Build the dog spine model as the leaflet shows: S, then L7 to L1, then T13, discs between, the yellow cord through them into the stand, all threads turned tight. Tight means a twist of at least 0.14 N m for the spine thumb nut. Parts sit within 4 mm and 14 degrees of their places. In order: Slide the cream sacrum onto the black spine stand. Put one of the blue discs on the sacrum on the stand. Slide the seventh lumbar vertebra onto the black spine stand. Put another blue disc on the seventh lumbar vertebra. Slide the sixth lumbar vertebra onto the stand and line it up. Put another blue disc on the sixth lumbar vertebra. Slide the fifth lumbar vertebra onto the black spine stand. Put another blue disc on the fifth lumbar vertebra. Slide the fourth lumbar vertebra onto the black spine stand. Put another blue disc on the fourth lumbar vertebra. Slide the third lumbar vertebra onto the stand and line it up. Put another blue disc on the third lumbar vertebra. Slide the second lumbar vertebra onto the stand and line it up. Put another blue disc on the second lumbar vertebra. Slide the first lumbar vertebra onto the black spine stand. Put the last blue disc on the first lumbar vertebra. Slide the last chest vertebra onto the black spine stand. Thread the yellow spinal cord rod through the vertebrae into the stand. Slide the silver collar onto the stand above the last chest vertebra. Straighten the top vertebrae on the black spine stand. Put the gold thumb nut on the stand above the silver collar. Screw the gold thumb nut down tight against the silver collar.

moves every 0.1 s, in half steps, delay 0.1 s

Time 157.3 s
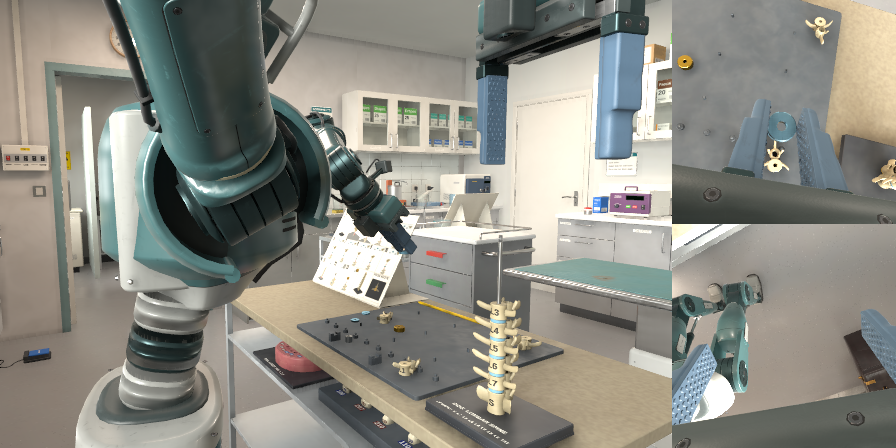C506 R539498338500600501532500405110e483465290 L534535471560571537551501414022e488476523

L542458428499540498500e512492483
L542458428499540498500e513498484
L541458426500538500500
L541458426500538500500
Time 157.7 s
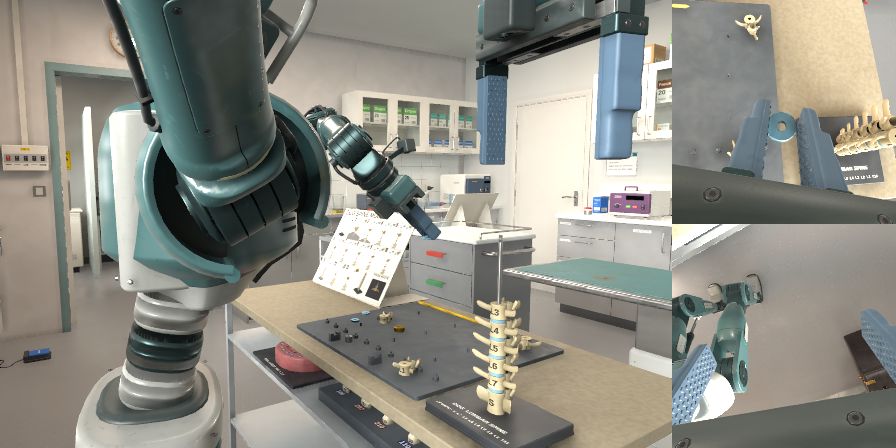C506 R539499338500600501532500405110e483465290 L543526455568571518525501403022e491474518

L538464426499538498500
L534470424499538498500
L530478419500538500500e522496472
L525488416500538500500e525498467
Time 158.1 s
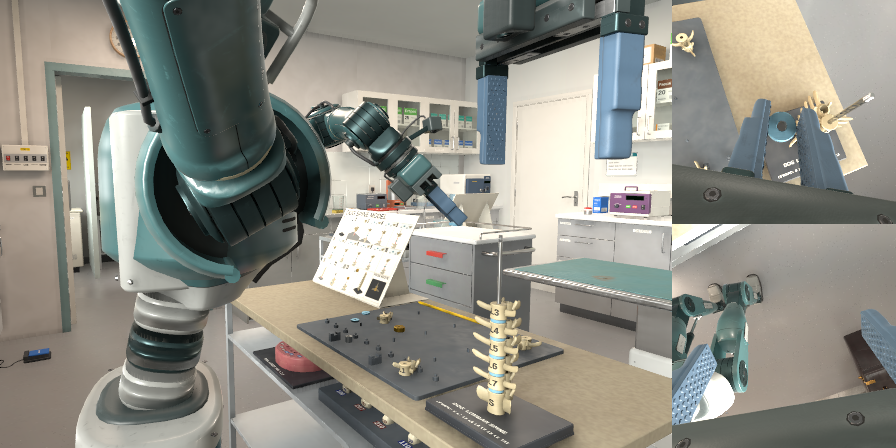C506 R539499338500600501532500405110e483465290 L551519439571571499497501400022e495472514

L518496424499534498500e523504471
L512500442497524500500
L505502465498514501500
L502502483500508500500
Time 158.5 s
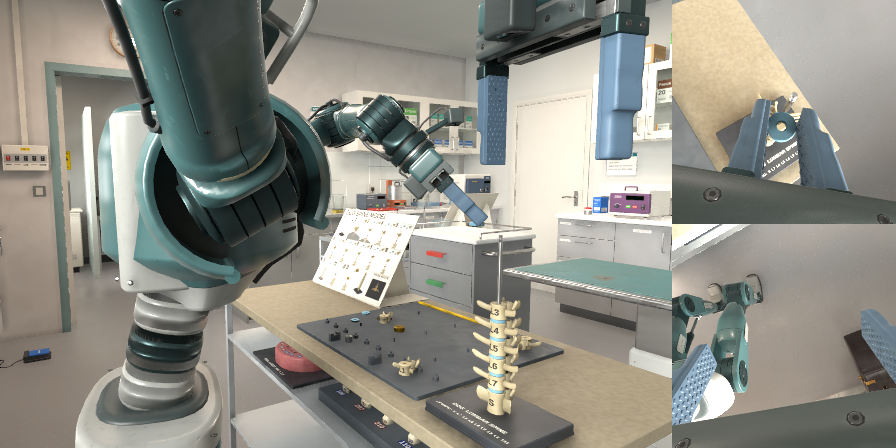C506 R539499338500600501532500405110e483465290 L554518426569571485478501403022e500473507

hold
hold
L500500503
L510500500
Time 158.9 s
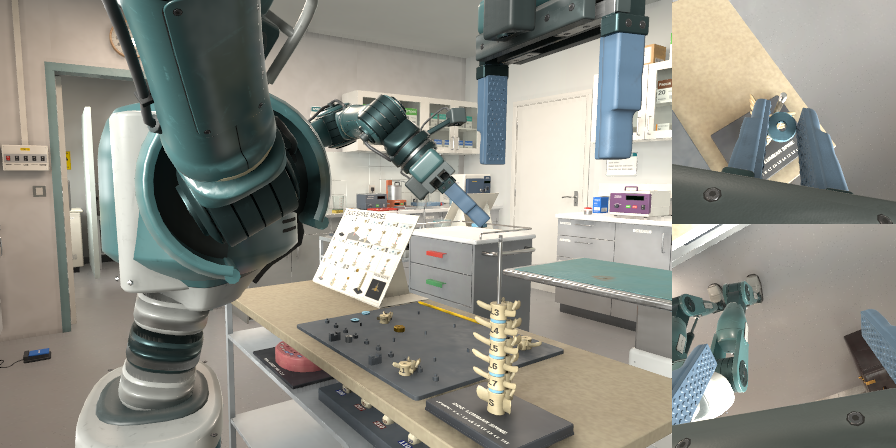C506 R539499338500600501532500405110e483465290 L554519423568571483474501403022e501473506

L526500494
L535504490
L534508491
L523510494
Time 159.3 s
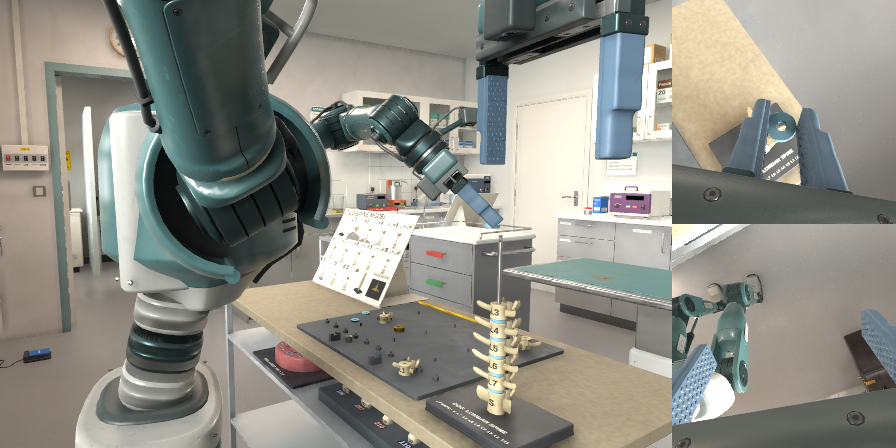C506 R539499338500600501532500405110e483465290 L559519422568571483474501403022e502474505

L512512498
L503514500
L500516500
L500512500
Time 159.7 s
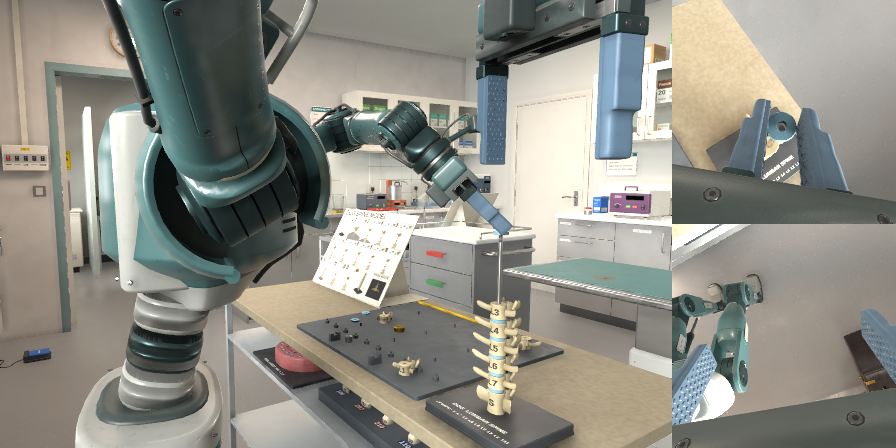C506 R539499338500600501532500405110e483465290 L562522422568571483474501403022e504476504

hold
hold
hold
L500522500
L500546500
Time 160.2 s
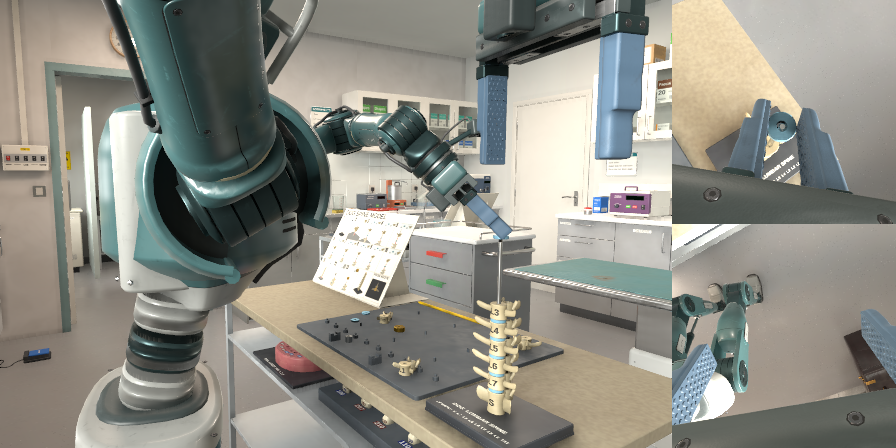C506 R539499338500600501532500405110e483465290 L562523422568571483474501403022e504477504

L500570500e513532500
L500582500e514538499
L500582500e513542500
L500572500e512540496
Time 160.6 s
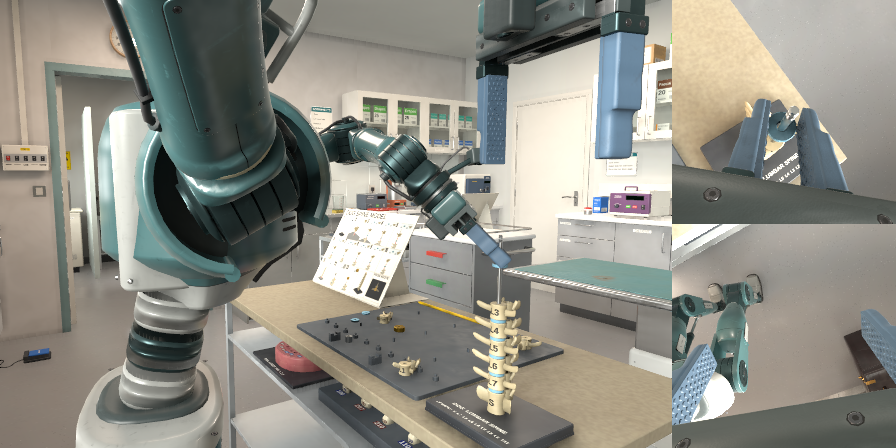C506 R539498338500600501532500405110e483465290 L562534422568571482474501403022e507483503

L500550500
L500530500
hold
L500504500500500500497
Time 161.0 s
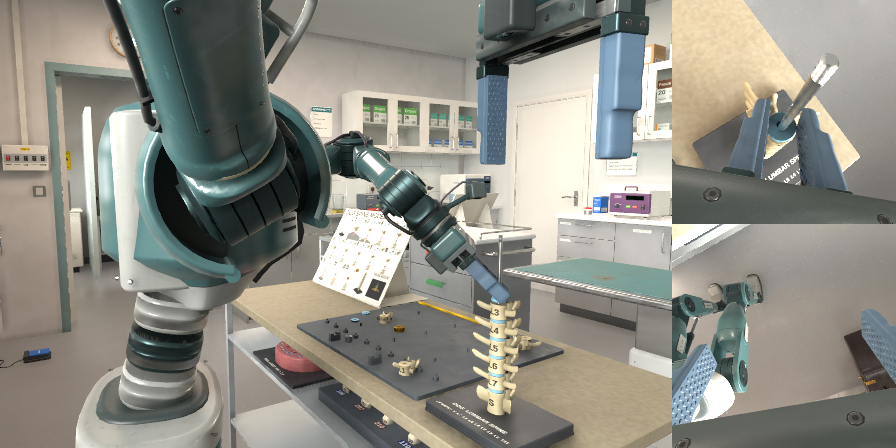C506 R539499338500600501532500405110e483465290 L562547421568571482474501403022e508490503

hold
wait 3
L500502500500500500510
hold
L499502498
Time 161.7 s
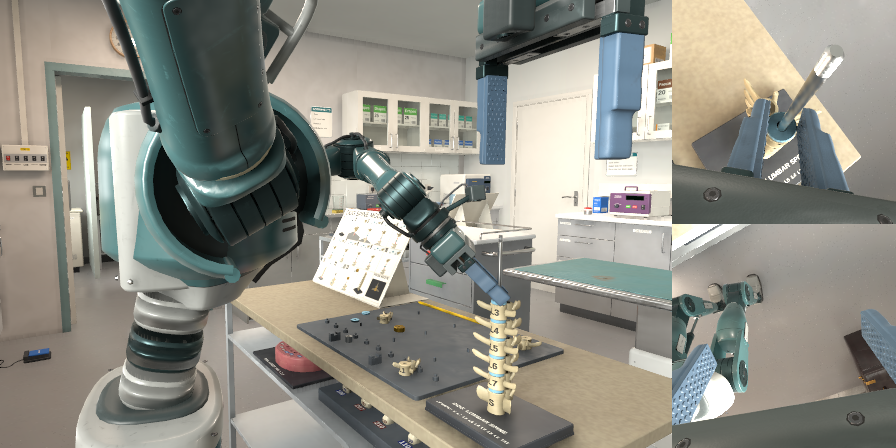C506 R539499338500600501532500405110e483465290 L562548421568571482474501403023e508490503

hold
L490490503
L473476508
L456466522500498500510
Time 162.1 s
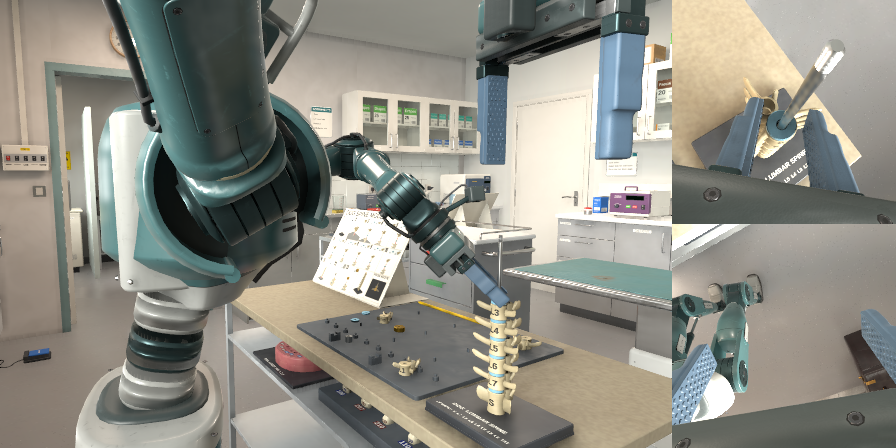C506 R539499338500600501532501405110e483465290 L561547422568571482474501403032e508490503

L443468541500494500500
L445484562500490500500e462482551
L457506583500484500500e455494559
L482524596501478502500e455514559
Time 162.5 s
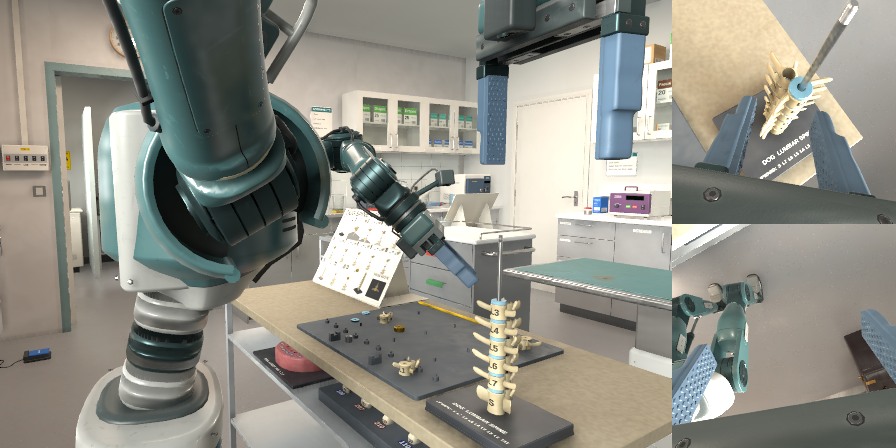C506 R539499338500600501532501405110e483465290 L550542430569570485478501402042e502486511

L515534596501476502500e460524553
L544540590500476500500e468526541
L565540581500478500500e480524526
L573538575500480500500e492524512
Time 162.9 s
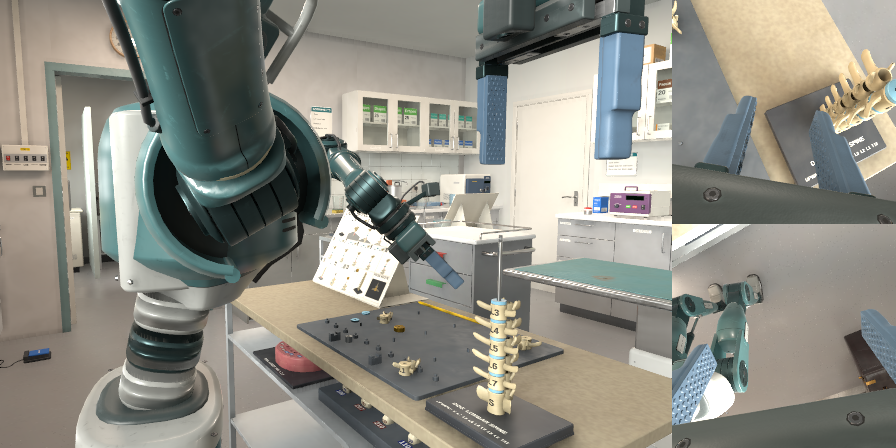C506 R539498338500600501532501405110e483465290 L552548449571571496494501400042e494490522

L576536572500480500500e500522503
L576536572500480500500e503520500
L578536571500480500500e507524497
L576536570500480500500e514522489
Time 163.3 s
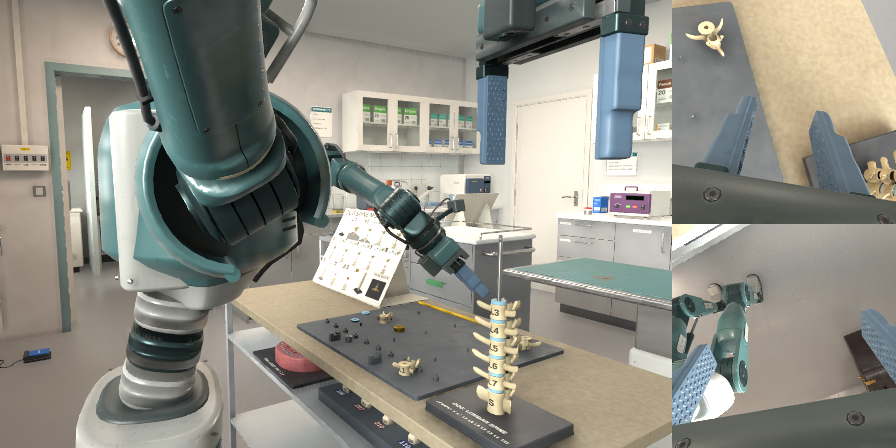C506 R539499338500600501532500405110e483465290 L568556465570571507509501400042e493495524

L576536570500480500500
L576538570500480500500
L575536568502480499500
L570540565502480499500e527526470
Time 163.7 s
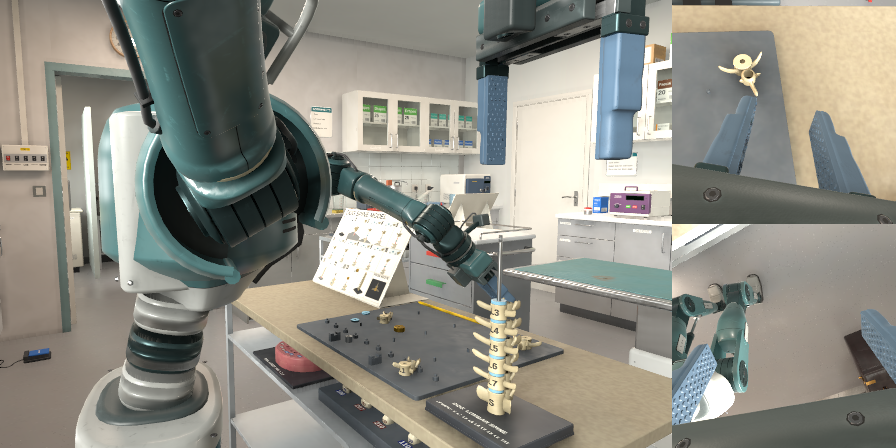C506 R539499338500600501532500405110e483465290 L585564480568571517523501403042e496500521

L566542560500480500500e531530465
Re498496501 L561546554499482498500e528534462
L551554544499484498500
L537554530502488499500
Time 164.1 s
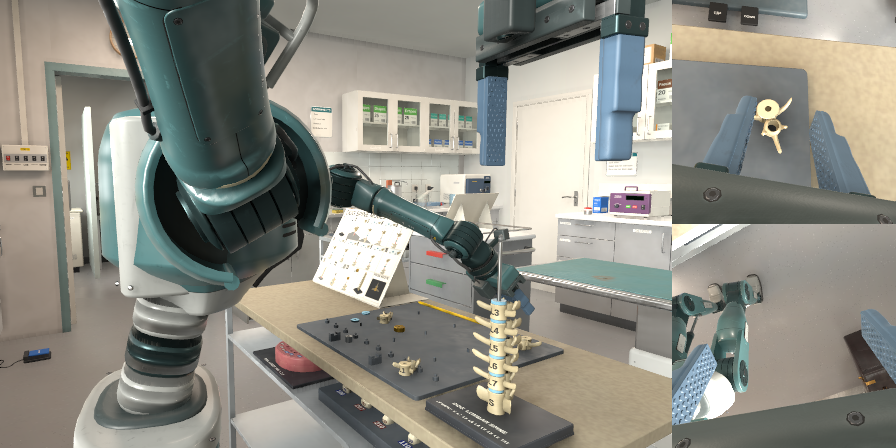C506 R539499338500600501532501405110e483465291 L599573493565571527537501407042e502507514

L517556512500492500500
L507538502
hold
hold
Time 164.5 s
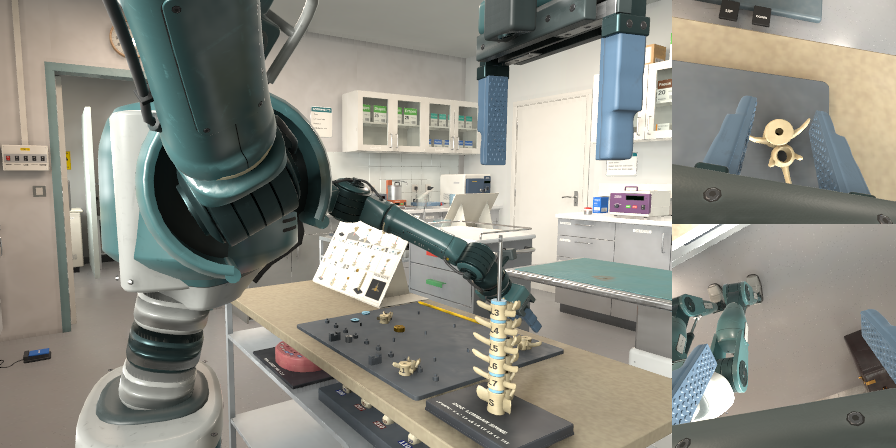C506 R539499338500600501532501405110e483464291 L603583497563571531543501410042e505514508

hold
L500500500500498500500
hold
hold
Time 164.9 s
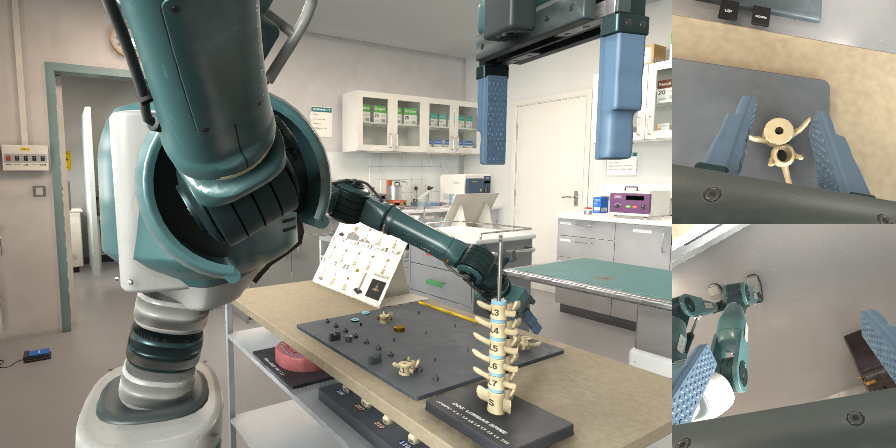C506 R539499338500600501532500405110e483464291 L603584497563571531543501410042e506514508

L500514497500502500497
L500526497
L500528500500500500497
L501520502500500500497
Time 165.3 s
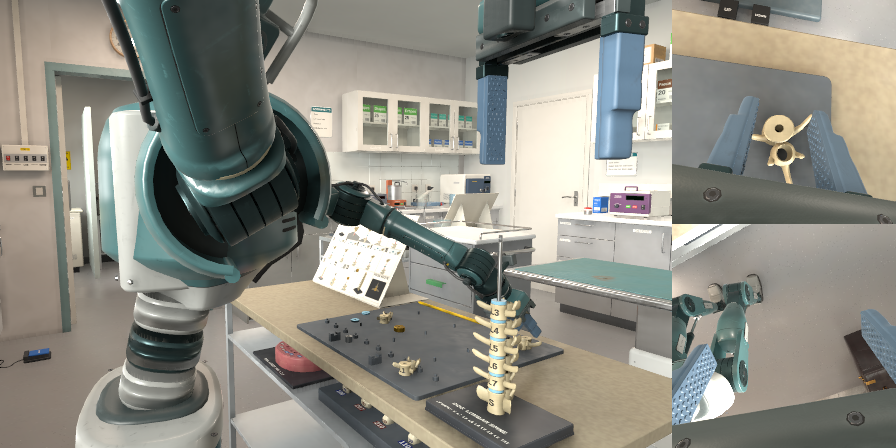C506 R539499338500600501532500405110e483464291 L603587497563571531543501410039e506516507

L500510500500500500496
L499504498
hold
L500500500500500500497
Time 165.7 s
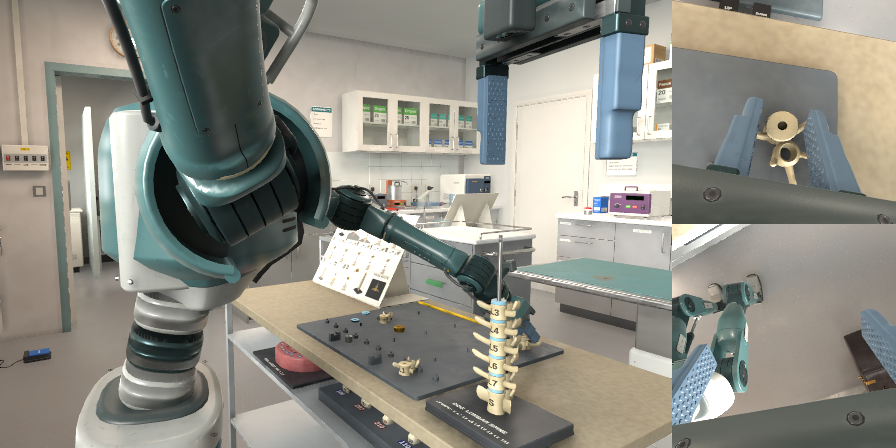C506 R539499338500600501532500405110e483464291 L604589497563571531543501410033e506518506

L500500500
L500500500500500500497
hold
L500500500500500500497
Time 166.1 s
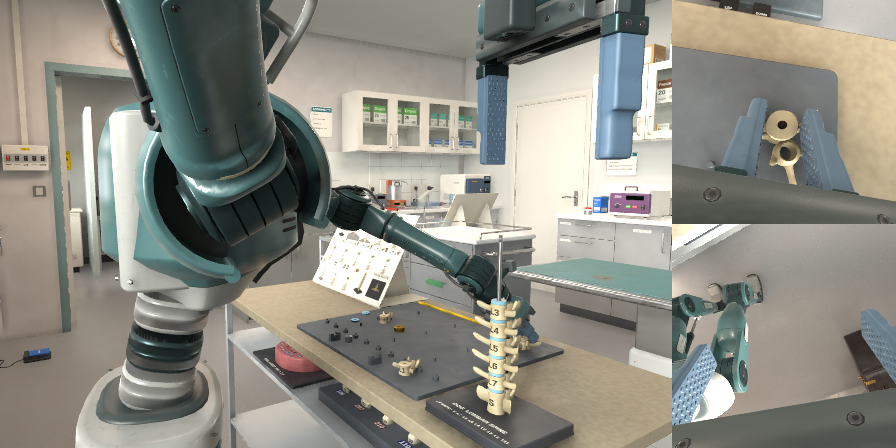C506 R539499338500600501532500405110e483464291 L603590497563571531543501410027e506518506

hold
L500500500500500500497
hold
L500500500500500500497
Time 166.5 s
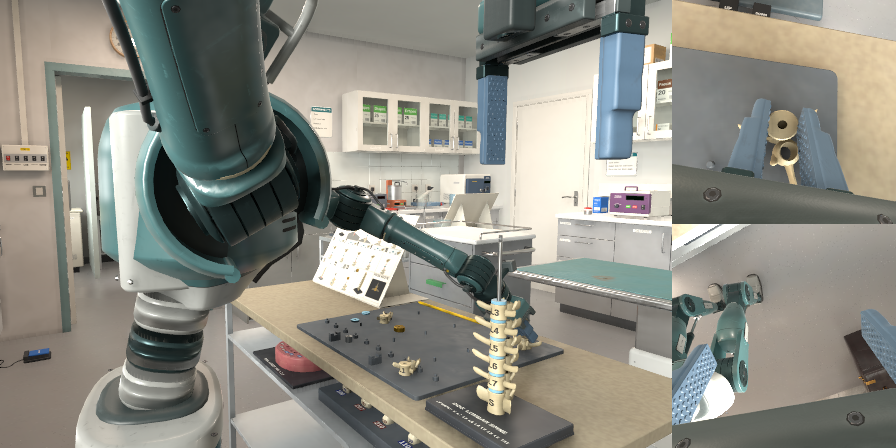C506 R539499338500600501532500405110e483464291 L603590497563571531543501410022e506518506

hold
L500496500500500500497
L500476500
L500450500500502500497
L495426491500510500500e490448529
L491414482500518500500
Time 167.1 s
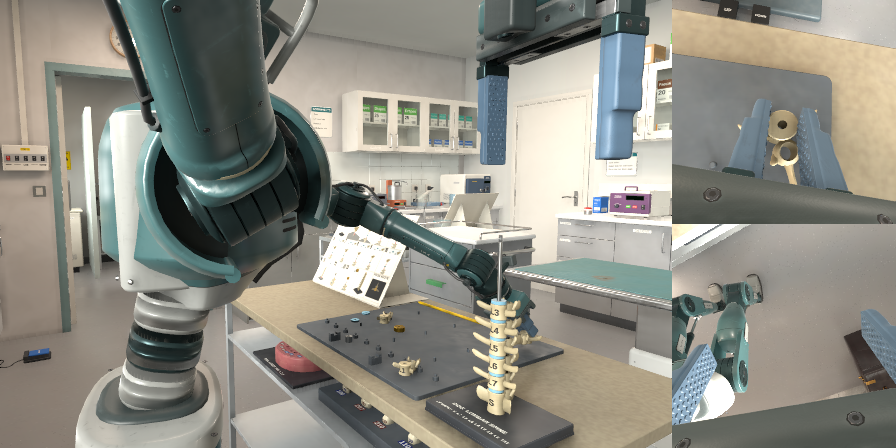C506 R539499338500600501532500405110e483464291 L603586497563571531543501410022e505515508

L485422471500526500500
L482436465500534500500
L482446461500538500500
L480452459500538500500
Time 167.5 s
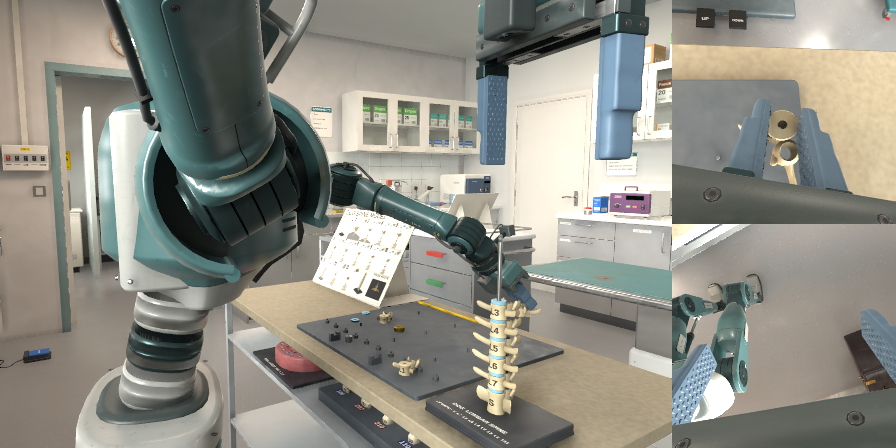C506 R539499338500600501532501405110e483464290 L600569492568571519526501403022e501504516

L479458458500538500500
L479460458500538500500e479466519
L479458458500540500500
L479458458500540500500
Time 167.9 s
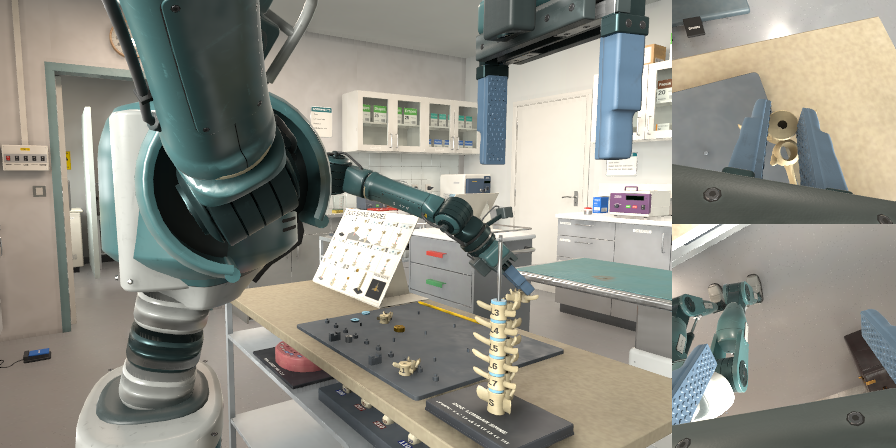C506 R539499338500600501532501405110e483464290 L596559483570571499498501400022e496498521

L477460459498538501500
L477460459498538501500
L479458461500540500500
L477460459500540500500
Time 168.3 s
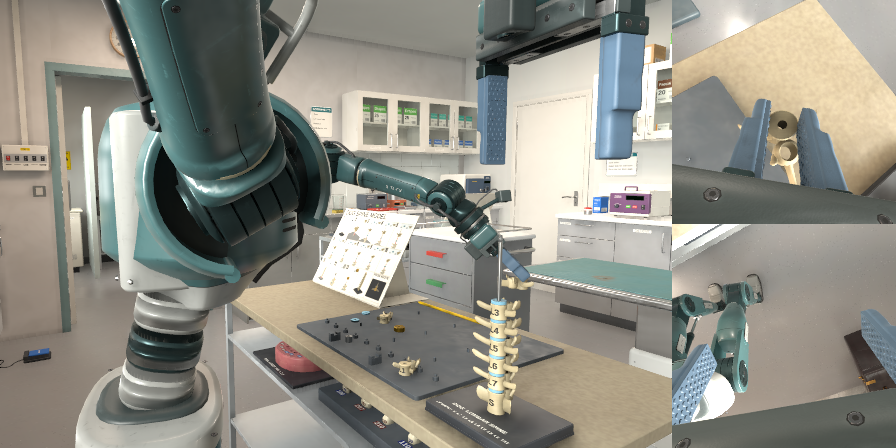C506 R539499338500600501532501405110e483464291 L592552475568571482473500404022e492492524

L477460459500538500500
L477460459500538500500
L477458459500540500500
L477458459500540500500
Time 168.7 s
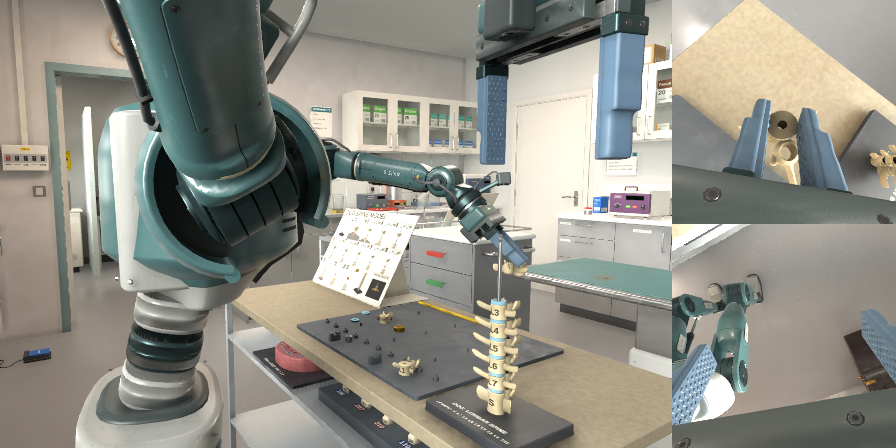C506 R539499338500600501532500405110e483464291 L586542466558571461444500417022e490492526

L477460459500540500500
L477460459500540500500
L477458459500540500500
L477460459500538500500
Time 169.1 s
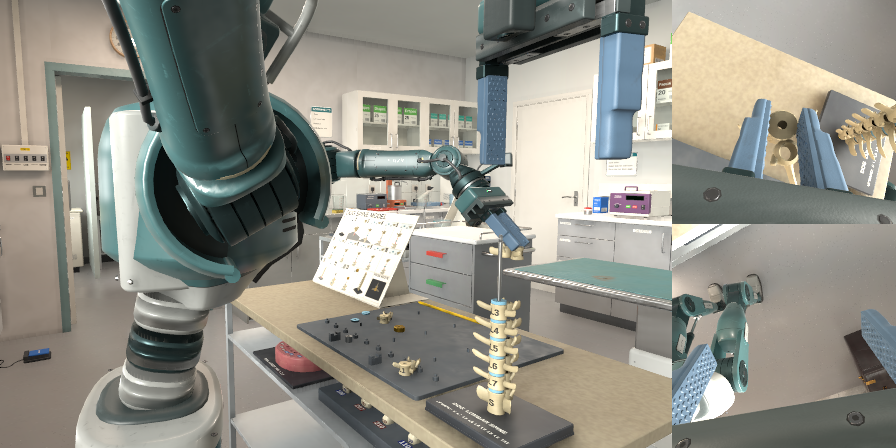C506 R539499338500600501532500405110e483464291 L582534458546571447425500434022e492494525

L476460460500538500500
L476460460500538500500
L476460460500540500500
L476460458500540500500
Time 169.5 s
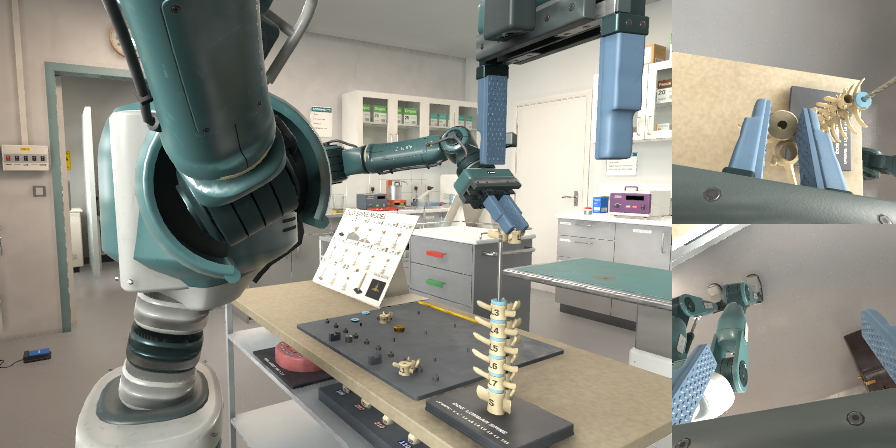C506 R539499338500600501532500405110e483464291 L577525450530571437410500457022e496494521

L475464459500538500500
L473468460500538500500
L472474458500538500500
L468482457500538500500e528488462
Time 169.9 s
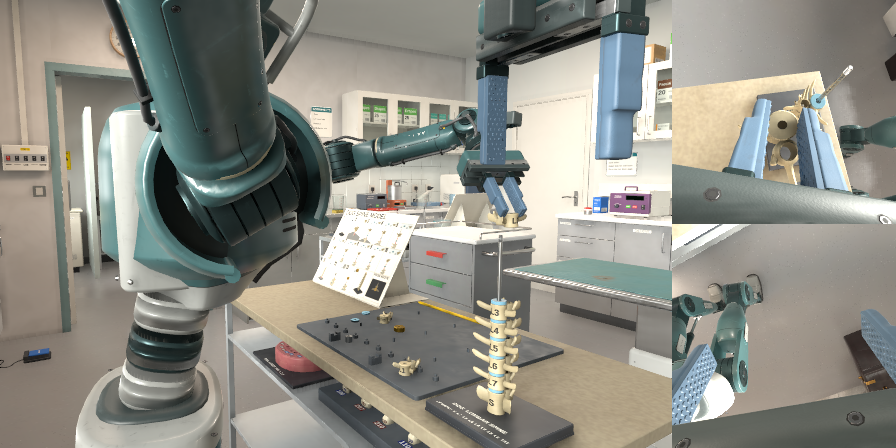C506 R539499338500600501532500405110e483464291 L572517441510571431401500485022e502492514

L464492455500538500500
L462500456500536500500
L468504467500530500500
L478504476500522500500
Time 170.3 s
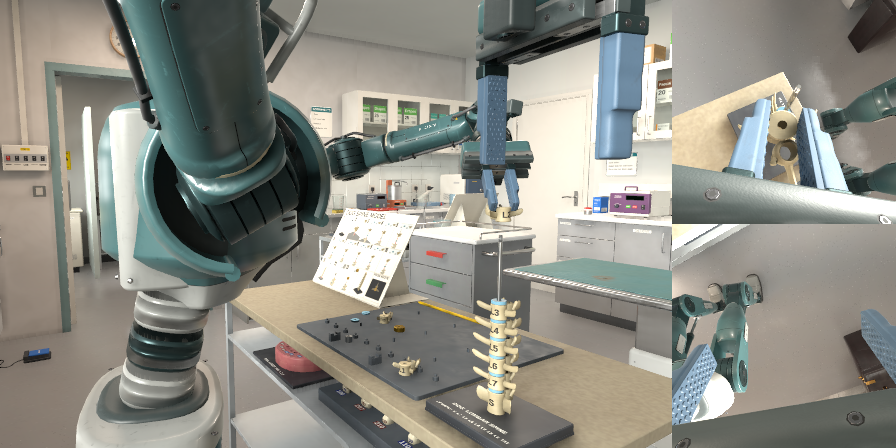C506 R539499338500600501532500405110e483464290 L563514431488571431401500516022e506491507

L488502489
L496500495
hold
hold
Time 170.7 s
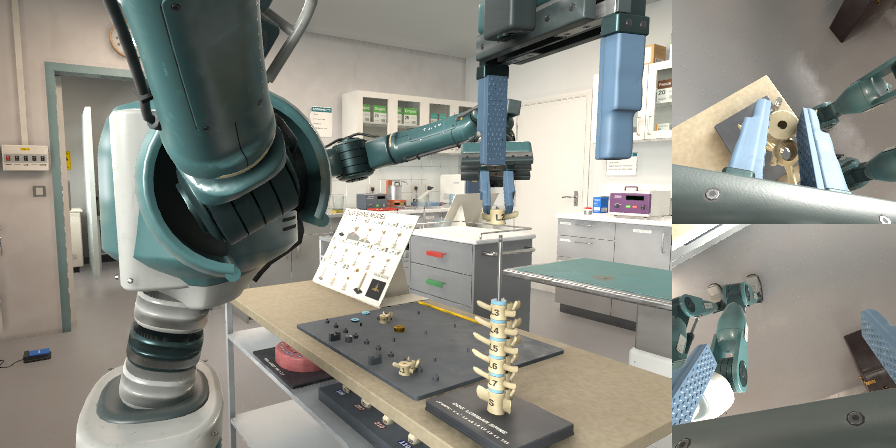C506 R539499338500600501532500405110e483464290 L560514428482571432403500526022e508492504

L498502481
L495502465
L493506462501498502500
L496508470
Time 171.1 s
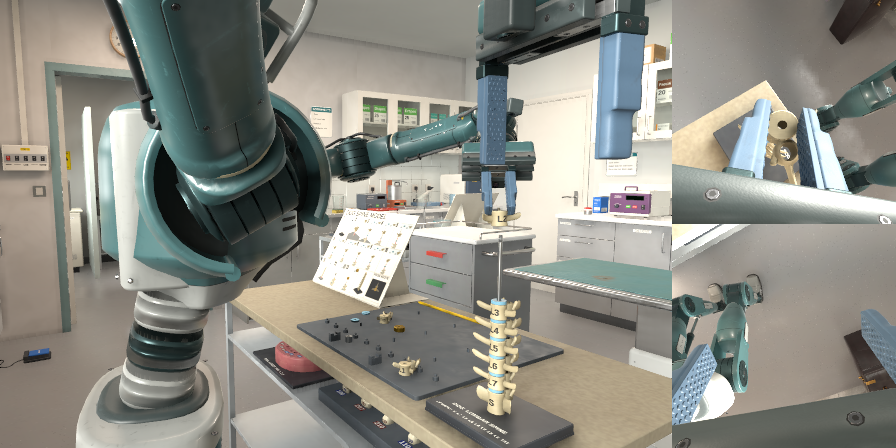C506 R539499338500600501532500405110e483464290 L560515423482571432403500526022e509492503

L496512483500498500500
L499516493
L501516502
L501512502
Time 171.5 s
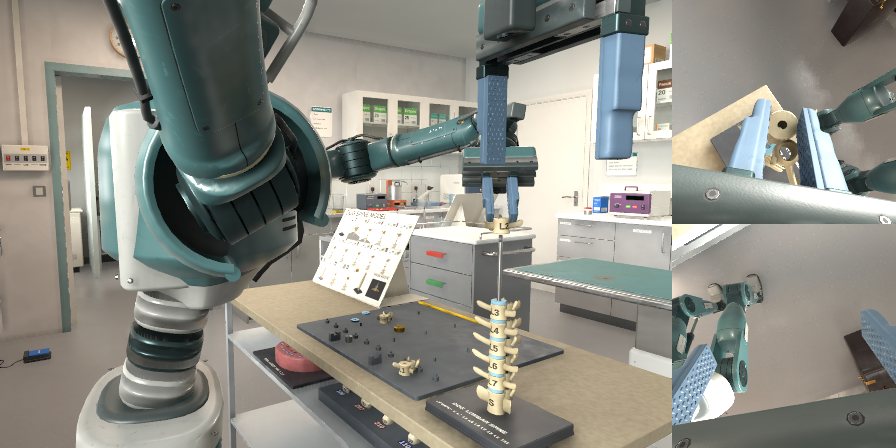C506 R539499338500600501532500405110e483464290 L559517420482571432403499524022e510493502

L500508500
hold
hold
hold
L500520500
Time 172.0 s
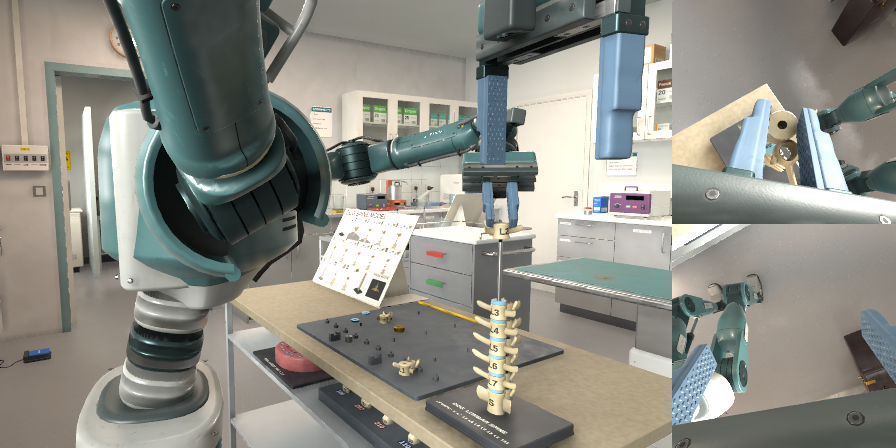C506 R539499338500600501532500405110e483464290 L559519420482571432403499524022e510494502

L500542500
L500568500
L500580500
L500578500e498534507
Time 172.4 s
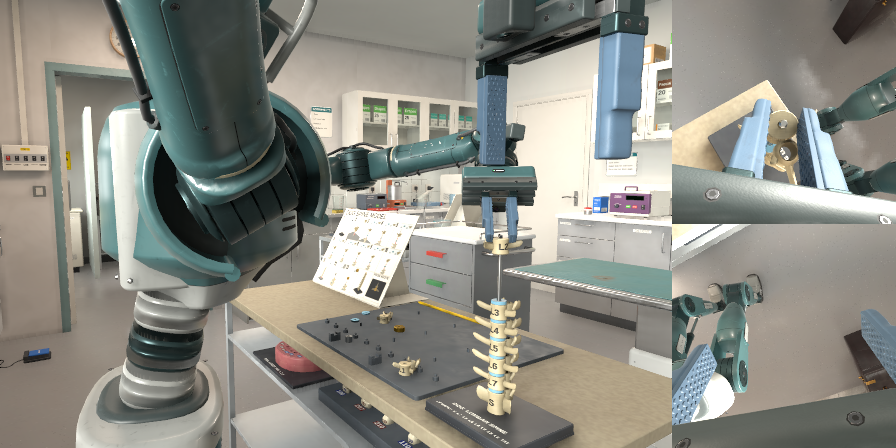C506 R539499338500600501532500405110e483464290 L559525420482571432403499524022e509498503

L501566502
L501546502
L500530500500500500513
L500514500
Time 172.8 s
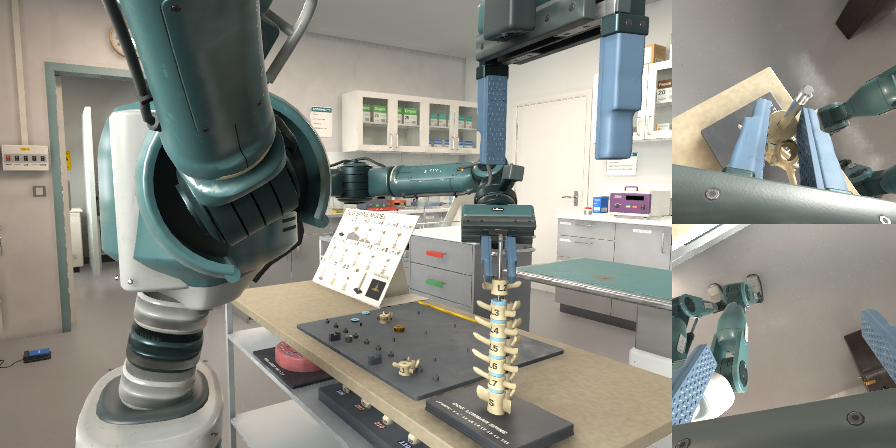C506 R539499338500600501532500405110e483464290 L559541420482571432403499525022e509505504

hold
hold
L500498500
L500488500500496500500
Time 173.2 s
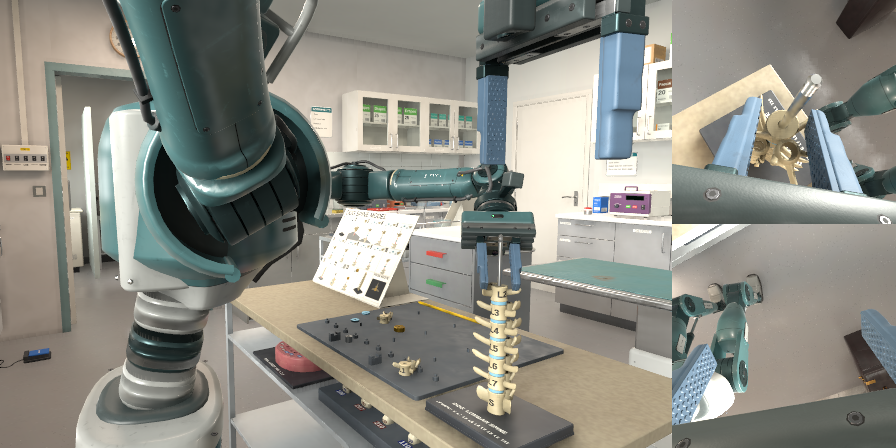C506 R539499338500600501532500405110e483464290 L559543420482571432403499525035e509506504

L500478500500490500500
L500482500500478500500
L502492499500468500500
L503500500500464500500
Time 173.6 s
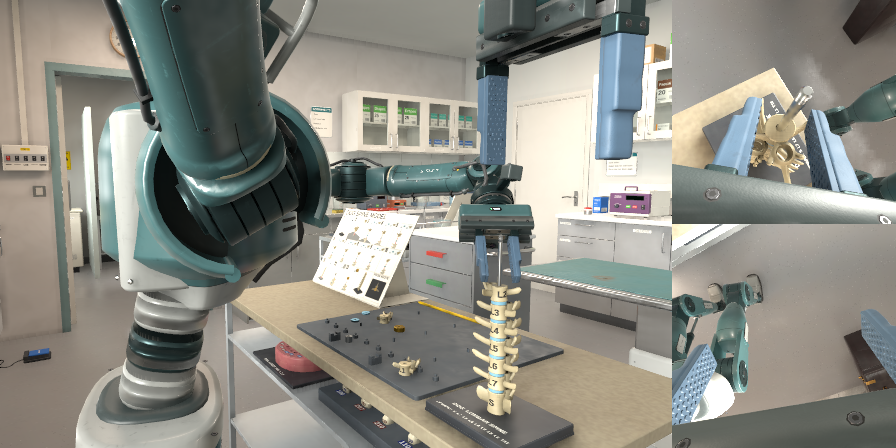C506 R539499338500600501532500405110e483464290 L559540420488571431401499517035e508504506

L503500500500462500500
L503498500500462500500
L503500500500460500500
L501500502500460500500
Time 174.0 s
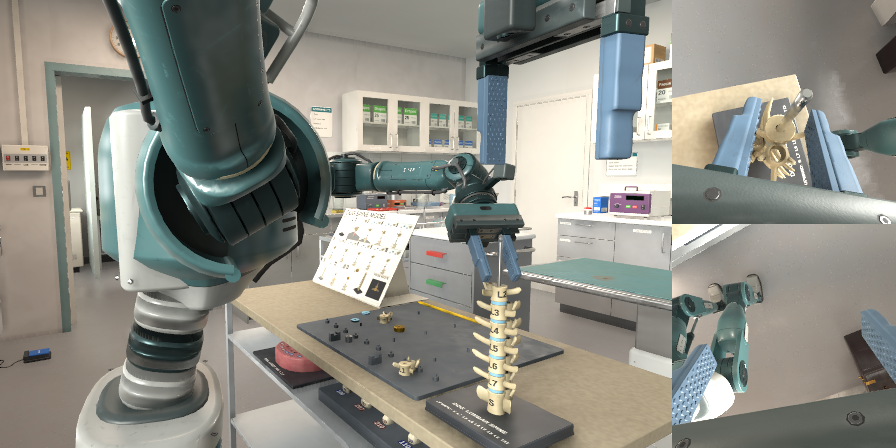C506 R539499338500600501532500405110e483464290 L560540420507571430401500489035e503501513

L501500502500462500500e486452511
L503500500500462500500
L503502500500464500500
L500510500500476500500
